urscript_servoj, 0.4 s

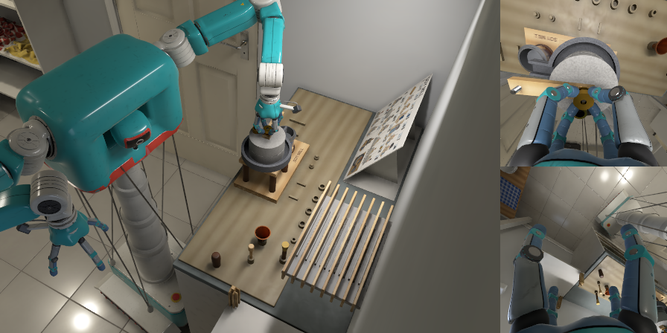R joints 66 91 -38 124 -67 104 144, 328 -360 372, 0 0 -100, 0 100 0, 126, tips 0 -73 123, 72 0 123, 0 72 123, -72 0 123. L joints 96 83 -93 123 -77 76 31, 378 315 269, 1 0 -100, 91 -42 0, 23, tips 0 18 123, 18 0 123, 0 -18 122, -18 0 123. Torso joints 591. Base. Camera 952 -543 1279, -39 52 -76, 79 61 1
servoj([1.1435, 1.5939, -0.6552, 2.1641, -1.1730, 1.8124, 2.5063]) # right
rq_move(0) # right
set_thumb([0.000, -0.073, 0.123]) # right
set_index([0.072, 0.000, 0.123]) # right
set_middle([0.000, 0.072, 0.123]) # right
set_ring([-0.072, 0.000, 0.123]) # right
servoj([1.6759, 1.4466, -1.6214, 2.1442, -1.3520, 1.3306, 0.5463]) # left
rq_move(209) # left
set_thumb([0.000, 0.018, 0.123]) # left
set_index([0.018, 0.000, 0.123]) # left
set_middle([0.000, -0.018, 0.122]) # left
set_ring([-0.018, 0.000, 0.123]) # left
set_torso([0.591])
set_base([0.000, 0.000, 0.0000])

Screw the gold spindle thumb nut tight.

servoj([1.1390, 1.5983, -0.6551, 2.1681, -1.1737, 1.8076, 2.5048]) # right
servoj([1.6408, 1.4458, -1.5741, 2.1474, -1.3565, 1.3547, -0.3602]) # left
rq_move(239) # left
set_thumb([0.000, 0.002, 0.114]) # left
set_index([-0.006, 0.000, 0.109]) # left
set_middle([0.000, 0.005, 0.109]) # left
set_ring([0.005, 0.000, 0.109]) # left
set_torso([0.592])
set_base([0.000, 0.000, 0.0002])
